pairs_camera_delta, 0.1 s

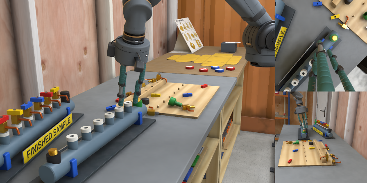R -36 21 1023, -12 85 51, 53 -38 75, 43. Base. Camera 397, -2 -96 -27

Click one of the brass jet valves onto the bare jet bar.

position x=+1 y=-5 z=+0 rotation rx=+0.0 ry=-0.2 rz=-0.1
